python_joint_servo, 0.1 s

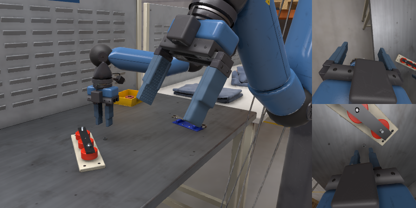R joints -12 26 73 0 -99 -49, 579 -111 69, 0 0 -100, 87 -49 0, 30. L joints 28 8 137 0 -115 5, 444 407 284, 45 24 -86, 53 -85 4, 94. Torso joints 785. Base. Camera 503 766 391, -11 -95 -28, -99 11 2
right.servo_j([-0.205, 0.452, 1.278, 0.003, -1.733, -0.857])
right.gripper.move(0.030)
left.servo_j([0.483, 0.143, 2.398, -0.005, -2.011, 0.084])
left.gripper.move(0.094)
torso.move(0.785)
base.move(0.000, 0.000, 0.000)

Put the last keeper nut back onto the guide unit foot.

right.servo_j([-0.201, 0.449, 1.217, -0.002, -1.670, -1.112])
